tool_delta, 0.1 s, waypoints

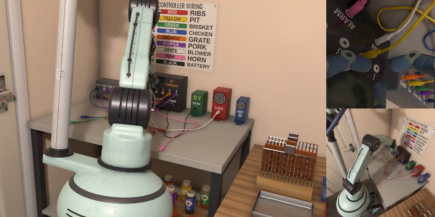R -74 417 1657, 1 90 44, -100 0 2, 30, tips 0 -21 133, 19 11 133, -23 12 133. Base. Camera 529, 1 30 95, 100 -4 0

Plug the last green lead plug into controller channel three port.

R525546449495503489497t500499501i500500500m504499500 B500501500
